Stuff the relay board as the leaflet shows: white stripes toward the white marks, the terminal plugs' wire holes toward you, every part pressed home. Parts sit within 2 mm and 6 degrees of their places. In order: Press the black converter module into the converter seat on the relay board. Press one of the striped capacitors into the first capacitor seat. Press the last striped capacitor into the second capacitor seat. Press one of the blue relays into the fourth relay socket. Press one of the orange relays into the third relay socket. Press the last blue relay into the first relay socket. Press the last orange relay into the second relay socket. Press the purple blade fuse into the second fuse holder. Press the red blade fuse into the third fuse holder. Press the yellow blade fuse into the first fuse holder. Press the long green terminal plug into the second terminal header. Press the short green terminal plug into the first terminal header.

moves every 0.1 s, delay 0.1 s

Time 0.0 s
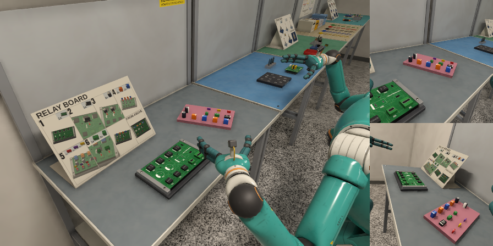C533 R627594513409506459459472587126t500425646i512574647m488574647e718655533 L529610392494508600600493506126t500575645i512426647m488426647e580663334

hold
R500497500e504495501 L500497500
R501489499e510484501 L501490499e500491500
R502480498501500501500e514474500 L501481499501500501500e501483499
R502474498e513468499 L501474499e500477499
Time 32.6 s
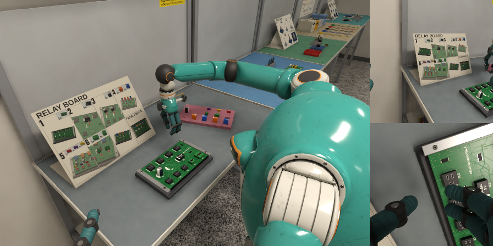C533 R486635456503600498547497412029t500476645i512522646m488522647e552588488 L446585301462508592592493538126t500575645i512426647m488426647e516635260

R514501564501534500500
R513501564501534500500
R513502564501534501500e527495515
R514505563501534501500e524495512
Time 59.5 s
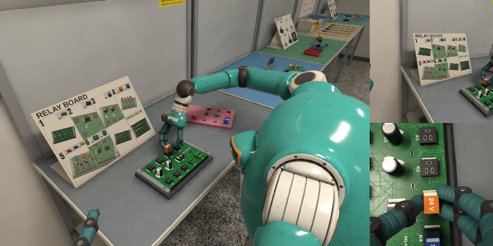C533 R482646433468588465423498564010t500486645i512514646m488513647e564599494 L446585301462508592592493538126t500575645i512426647m488426647e516635260

R500503500
R500504500
R500504500
R500504500
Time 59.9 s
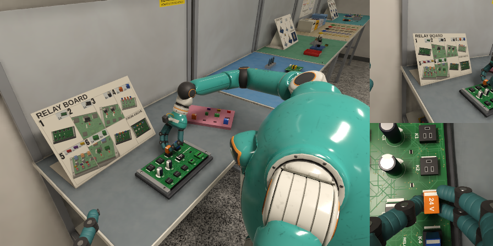C533 R482647433468588465423498564010t500486645i512514646m488513647e565599494 L446585301462508592592493538126t500575645i512426647m488426647e516635260

R500505500
R500508500
R500510500
R500512500t500518492i500483493m500482492
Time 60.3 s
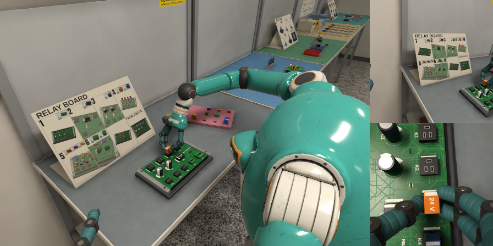C533 R482648433467588465423497564010t500487644i512514646m488513647e565600493 L446585301462508592592494538126t500575645i512426647m488426647e516635260

R501512500
R501511501
hold
R500509500
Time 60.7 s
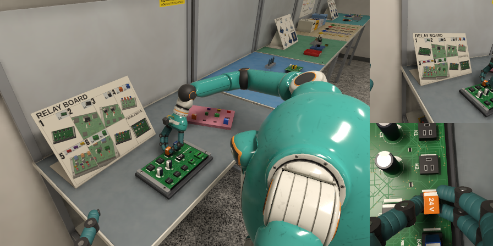C533 R482649433467587465423497564010t500486644i512513646m488513646e565601493 L446585301462508592592493538126t500575645i512426647m488426647e516636260

hold
R500508500t500520491i500485494m500484493
R500505500
R500501500t500515493i500488495m500488495
R500500500t500505498i500496499m500495499
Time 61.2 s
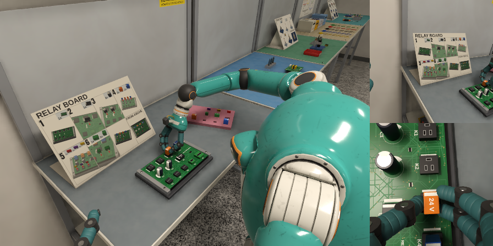C533 R482649433467588465423497564010t500486644i512513646m488513646e565601493 L446585301462508592592493538126t500575645i512426647m488426647e516636260

Rt500499500i500501500m500501500
R500501500t500498500i500502500m500502500
Rt500498500i500503500m500502500
Ri500502500
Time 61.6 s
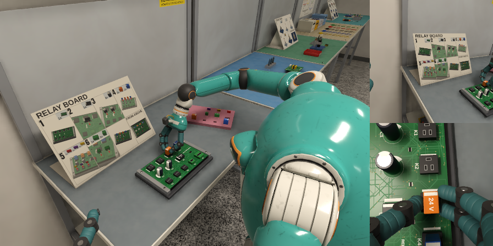C533 R482649433468588465423497564015t500483645i512515646m488515647e565600493 L446585301462508592592494538126t500575645i512426647m488426647e516635260

R500499500i500501500
R500493500
R500486500m500502500
R502479502501498500500t500499500i500501500m500503500
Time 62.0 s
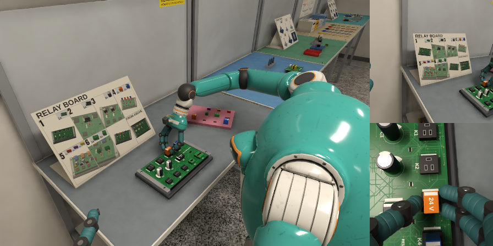C533 R482647433468588465423497564016t500483645i512517646m488516647e565599494 L446585301462508592592494538126t500575645i512426647m488426647e516635260

R506476506503495501500t500496501i500503501m500504500
R516478516506488503500
R527483526510479504500i500503500e524479513
R537488536514471504500m500501500
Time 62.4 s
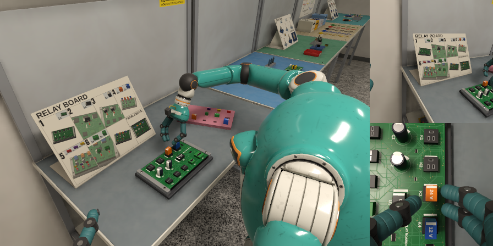C533 R488637438469589467416490553023t500479646i512519647m488519647e571591498 L446585301462508592592493538126t500575645i512426647m488426647e516635260

R543491541516466504500m500501500
R547495543516463503500
R547497544515461503500
R547500545514460502500
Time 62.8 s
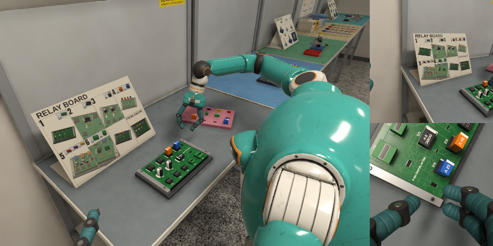C533 R507634457478595476403478500024t500479646i512521646m488520647e590583503 L446585301462508592592493538126t500575645i512426647m488426647e516635260

R547502545514460501500
R547504544513460500500
R547506544511460499500
R546509544510460498500
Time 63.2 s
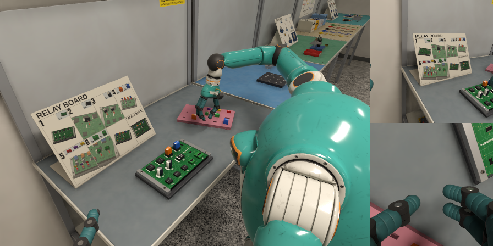C533 R528635476488598486421482441024t500479646i512521646m488520647e610575503 L446585301462508592592494538126t500575645i512426647m488426647e516635260

R544513542510462497500
R538517536508467496500
R530520529505473497500
R519520518503483498500
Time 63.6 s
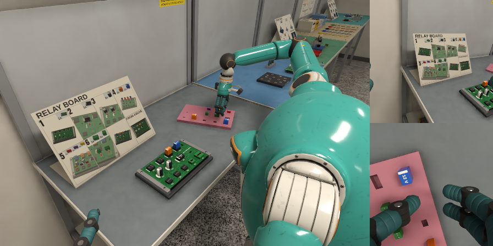C533 R546641494497600495462494408024t500479646i512521646m488520647e622568500 L446585301462508592592494538126t500575645i512426647m488426647e516635260

R508517508502492499500
R502510502
hold
hold
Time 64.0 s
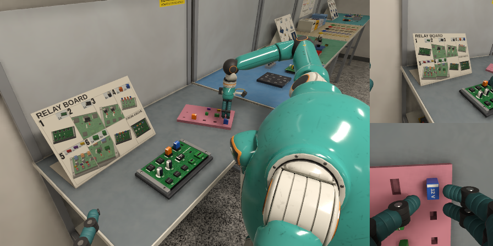C533 R549647497499600497472496404024t500479646i512521646m488520647e622569500 L446585301462508592592493538126t500575645i512426647m488426647e516635260

R501506498
R501512497500499499500
R501514498e496505502
R500514499e497502501
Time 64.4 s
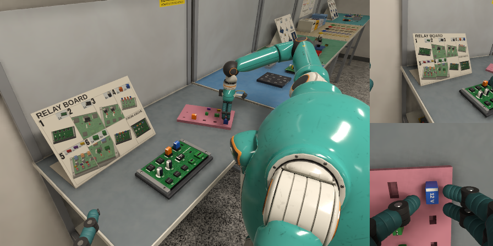C533 R550651497500600497473497404024t500479646i512521646m488520647e621571500 L446585301462508592592494538126t500575645i512426647m488426647e516636260

R500512499e498503501
R499506501
hold
hold
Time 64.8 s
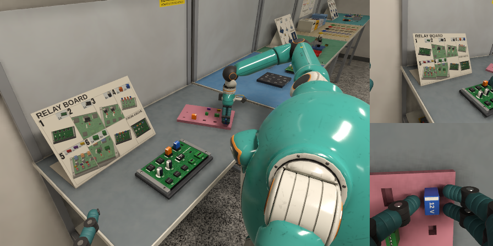C533 R550656496500600496473496404024t500479646i512521646m488520647e620572501 L446585301462508592592493538126t500575645i512426647m488426647e516635260

hold
Rt500505500i500496500m500495500
Rt500506500i500495500
Rt500506500m500494500
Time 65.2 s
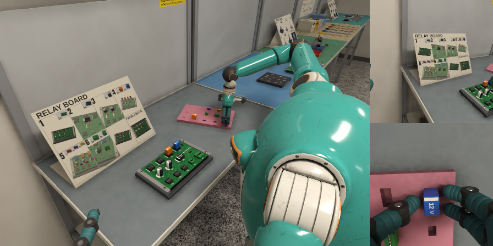C533 R550655496500600497473497404020t500481646i512519646m488518647e620572501 L446585301462508592592494538126t500575645i512426647m488426647e516635260

Rt500506500i500495500m500494500
Rt500506500i500495500m500494500
Rt500502499i500499500m500498499
Rt500509495i500494497m500493496
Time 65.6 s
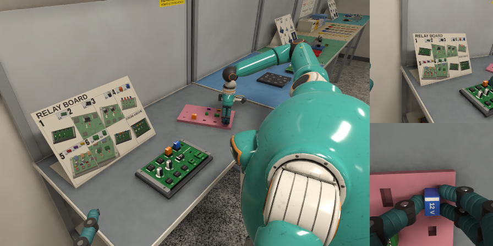C533 R550655496500600497473497404012t500485647i512515647m488514648e620572501 L446585301462508592592494538126t500575645i512426647m488426647e516635260

R500501500t500517491i500488495m500487494
Rt500522489i500484493m500483493
R500498500
R500496500t500520490
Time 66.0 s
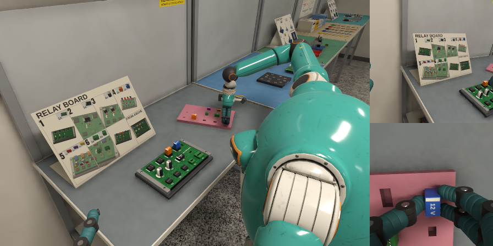C533 R550655496500600497473497404010t500487645i512515646m488514646e621572501 L446585301462508592592493538126t500575645i512426647m488426647e516635260

R500493500
R500490500
R500488500
R500489500
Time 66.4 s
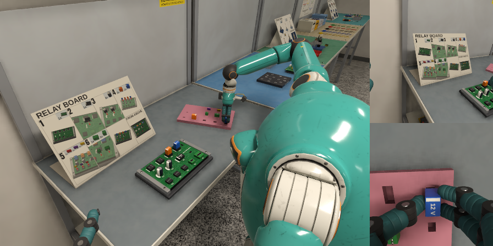C533 R550652496499600497473497404010t500487645i512515646m488514646e621570500 L446585301462508592592494538126t500575645i512426647m488426647e516635260

R500493500
hold
hold
hold
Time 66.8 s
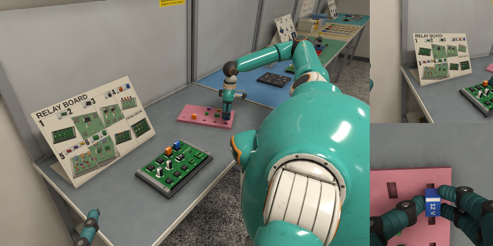C533 R550649496500600497473497404010t500487645i512515646m488514646e622569500 L446585301462508592592493538126t500575645i512426647m488426647e516635260

R498495498500501500500
R495489495500503500500
R487484487500509500500
R477483478500515500500
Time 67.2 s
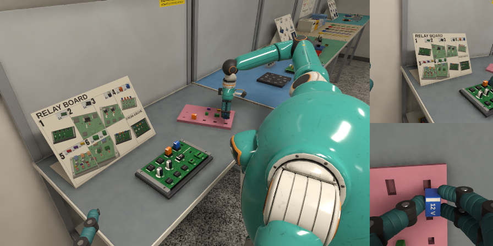C533 R547645494499600497467497406010t500487645i512515646m488514646e620569500 L446585301462508592592494538126t500575645i512426647m488426647e516635260

R467484468500522500500
R459486460500527501500
R455488456500529501500
R454490455500530501500
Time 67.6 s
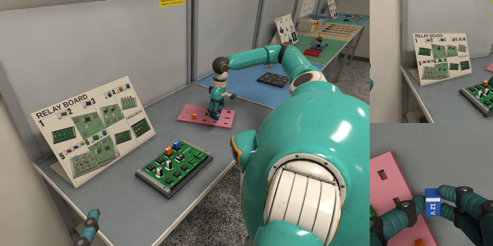C533 R530638477497600497435496424010t500487645i512515646m488514646e602578504 L446585301462508592592493538126t500575645i512426647m488426647e516635260

R454492454500531500500e437517496
R454494454500532501500e435513490
R453496454500532501500e436512484
R454498453500531501500e437510478
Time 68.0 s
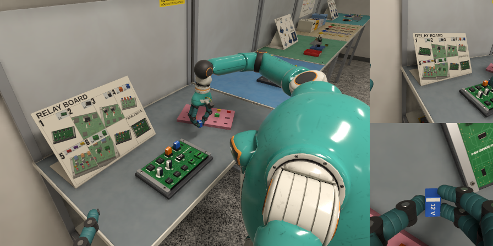C533 R510636457496600498407495463010t500487645i512515646m488514646e574585500 L446585301462508592592493538126t500575645i512426647m488426647e516635260

R454499453500531501500
R454501454500532501500
R454501454501532502500
R454503453501531502500
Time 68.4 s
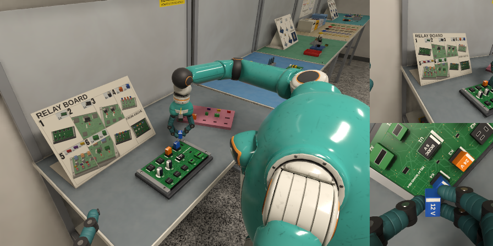C533 R489636436495600501401495509010t500487645i512515646m488514646e548588485 L446585301462508592592494538126t500575645i512426647m488426647e516635260

R454506454500530502500
R456508456500529502500
R463512462501526501500
R471515471501520501500
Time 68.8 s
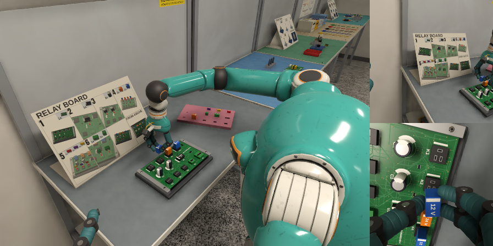C533 R471639417495600504414494550010t500487645i512515646m488514646e530590463 L446585301462508592592494538126t500575645i512426647m488426647e516635260

R483517484500512502500
R493515494e497504492
R498510500t500517492i500485494m500485494
Rt500513494i500488495m500488495
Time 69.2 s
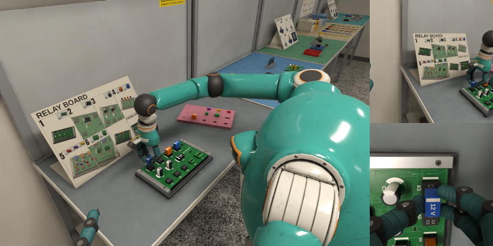C533 R466645413494600505419492559010t500487645i512515646m488514646e527591457 L446584301462508592592494538126t500575645i512426647m488426647e516635260

hold
R500500500500501500500
hold
hold
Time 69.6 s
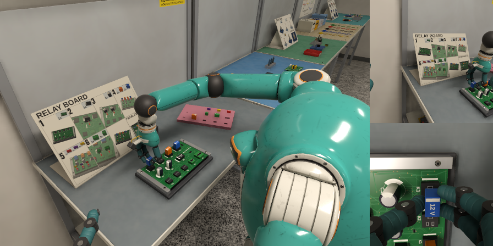C533 R466645413494600505420493560010t500487645i512515646m488514646e527592457 L446585301462508592592493538126t500575645i512426647m488426647e516635260

R500501500499499500500
R500503500498499501500
R500504500498500501500
R501504501
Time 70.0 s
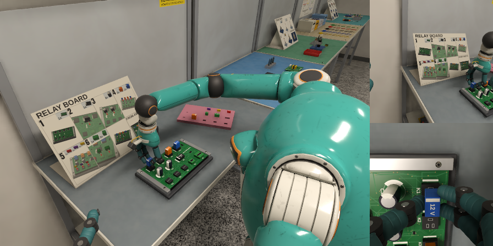C533 R466646413493600503420493559010t500487645i512515646m488514646e528593458 L446585301462508592592493538126t500575645i512426647m488426647e516635260

R501504501
R500504501
R500504500
R500505500
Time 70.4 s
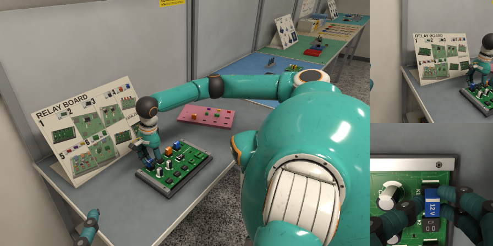C533 R466648413493600503420493559010t500487645i512515646m488513646e528594458 L446585301462508592592494538126t500575645i512426647m488426647e516635260

R500508500t500516493i500487495m500487495
R500510500t500518492i500486494m500486494
R500512500t500519491i500484493m500484494
R500512501
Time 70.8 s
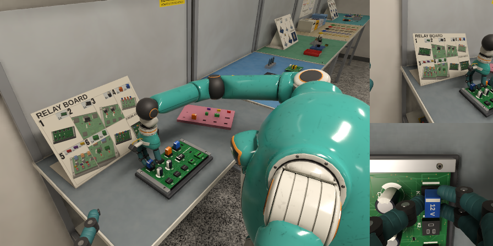C533 R466649413493600503420493559010t500487645i512514646m488513646e528594458 L446585301462508592592494538126t500575645i512426647m488426647e516635260

R500511501
Rt500520490i500485494
hold
hold
R500504500
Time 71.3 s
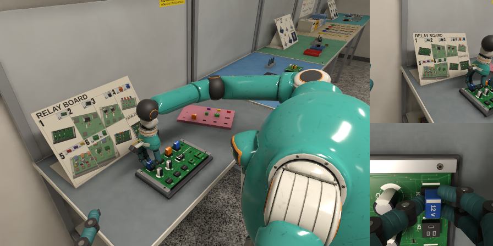C533 R466650413493600503420493559009t500488644i512515646m488514646e528595458 L446585301462508592592493538126t500575645i512426647m488426647e516635260

R500501500t500515493i500489496m500488495
R500500500t500505498i500496499m500495499
Rt500499500i500501500m500501500
Rt500498500i500502500m500502500
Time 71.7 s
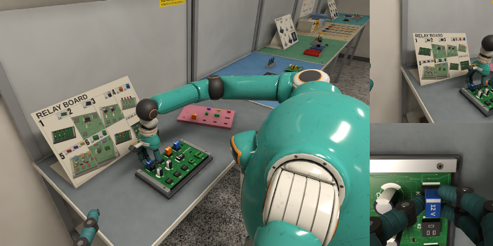C533 R466649413494600503420493559012t500486645i512516646m488515647e528595458 L446585301462508592592493538126t500575645i512426647m488426647e516635260

Rt500498500i500502500m500502500
hold
R500499500
R500494500t500499500m500501500
R500487501t500498500i500499500
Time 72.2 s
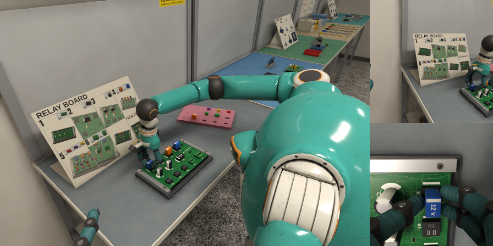C533 R466648413494600503420493559016t500484645i512518646m488517647e528594458 L446585301462508592592494538126t500575645i512426647m488426647e516635260

R501480503500499499500m500501500
R503477508500496499500t500496500i500502500m500503500
R509480520500488499500m500503500
R515484534500480499500t500497501
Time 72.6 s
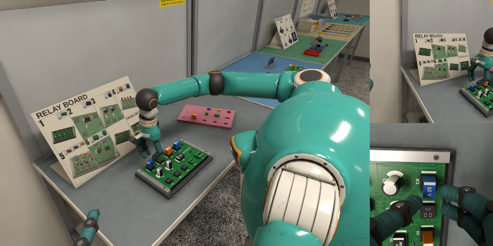C533 R468639417494600503415494552021t500480645i512519646m488519647e530590462 L446585301462508592592494538126t500575645i512426647m488426647e516635260

R521488547500473498500
R525491555501469498500e531492543
R526494558500467498500i500501500e536492542
R526497558500466498500e538494538
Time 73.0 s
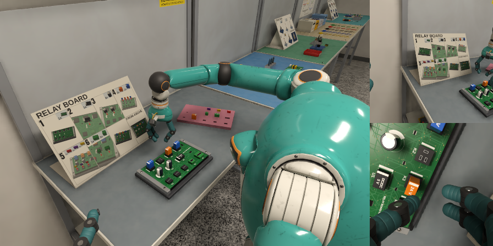C533 R478635440495600501401495510024t500479646i512520646m488520647e543587480 L446585301462508592592493538126t500575645i512426647m488426647e516636260

R527498558500466498500
R527500558500466498500
R526501558500466499500
R526504558500465499500
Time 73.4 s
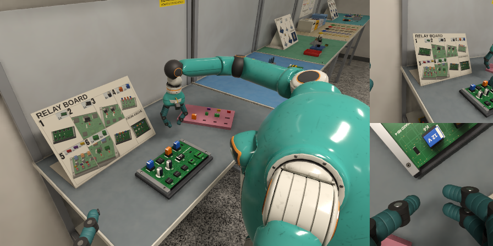C533 R490635466496600499409496460024t500479646i512520646m488520647e561585494 L446585301462508592592494538126t500575645i512426647m488426647e516635260

R527505558499465498500
R527506558499466499500
R526509557500466500500
R525512555500467500500
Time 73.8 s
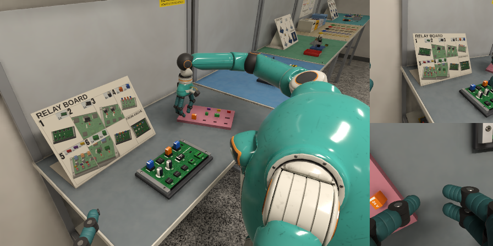C533 R502637491498600497441496420024t500479646i512520646m488520647e577584501 L446585301462508592592494538126t500575645i512426647m488426647e516635260

R522516548500472499500e521499505
R518518538500477499500
R511518523500485500500
R505517510500493500500
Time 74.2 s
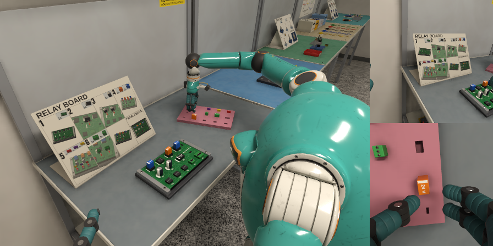C533 R509645508499600496471496404024t500479646i512520646m488520647e584585502 L446585301462508592592494538126t500575645i512426647m488426647e516635260

R501510503500498500500
hold
R500500500
hold
R500501500
R500506499
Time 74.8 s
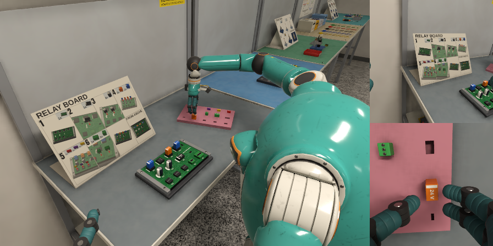C533 R510647509499600496473496404024t500479646i512520646m488520647e584587502 L446585301462508592592494538126t500575645i512426647m488426647e516635260

R501511498
R501513498
R501512499
R500510500
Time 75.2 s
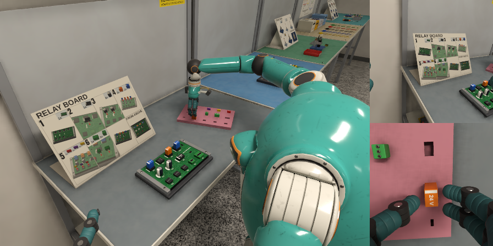C533 R510652508499600496473496404024t500479646i512520646m488520647e585589502 L446585301462508592592493538126t500575645i512426647m488426647e516635260

R500508500
hold
hold
Rt500505500i500497501m500495500
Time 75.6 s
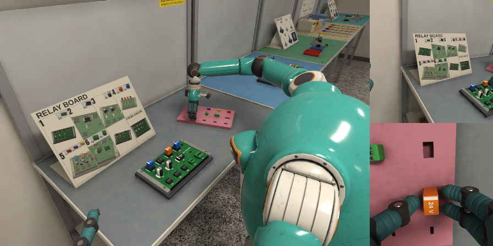C533 R510654508499600496473496404024t500479646i512520646m488520647e584590502 L446585301462508592592494538126t500575645i512426647m488426647e516635260

Rt500506500i500496501
Rt500506500i500495500m500495500
Rt500506500i500494500m500495500
Rt500506500i500494500m500495500
